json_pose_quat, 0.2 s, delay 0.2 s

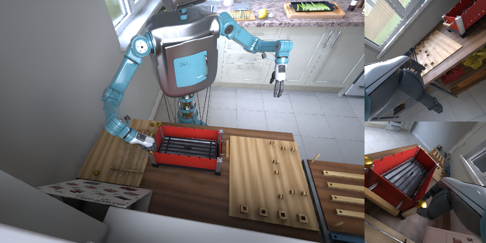R 454 -363 162, 0 0 -100, 55 84 0, 10, tips 14 29 124, 17 64 125, 7 44 64. L 382 401 218, 0 0 -100, -91 42 0, 96, tips 15 13 123, 21 -104 125, 4 -106 125. Base. Camera 968 -328 921, -62 18 -76, 36 93 -8
{"right": {"position": [0.454, -0.363, 0.162], "rotation": [0.002, -0.285, -0.958, 0.001], "gripper": 0.010, "thumb": [0.014, 0.029, 0.124], "index": [0.017, 0.064, 0.125], "middle": [0.007, 0.044, 0.064]}, "left": {"position": [0.382, 0.401, 0.218], "rotation": [0.001, -0.539, 0.842, 0.000], "gripper": 0.096, "thumb": [0.015, 0.013, 0.123], "index": [0.021, -0.104, 0.125], "middle": [0.004, -0.106, 0.125]}, "base": [0.000, 0.000, 0.000]}

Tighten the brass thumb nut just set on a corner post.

{"right": {"position": [0.453, -0.363, 0.164], "rotation": [-0.002, -0.431, -0.902, 0.001], "gripper": 0.000, "thumb": [0.020, 0.059, 0.112], "index": [0.020, 0.036, 0.112], "middle": [0.006, 0.045, 0.063]}, "left": {"index": [0.022, -0.106, 0.124]}}
